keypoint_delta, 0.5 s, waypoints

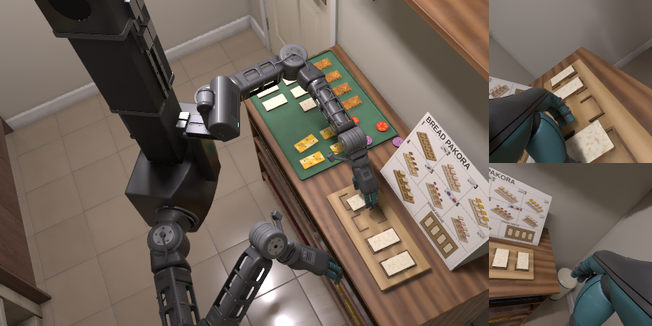R 4 1270 449, 0 100 0, 98 0 -21, 96, tips 15 -12 123, 21 106 124, 4 106 125, -13 107 122. L 185 1538 794, 0 100 0, -42 0 91, 62, tips 15 -8 124, 24 -85 125, 6 -85 125, -10 -40 66. Base. Camera 2404, -12 84 53, 99 14 0

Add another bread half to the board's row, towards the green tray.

R500500500 L500518501503500494497500508t500494500i500506500m500505500r500500500 B500500500
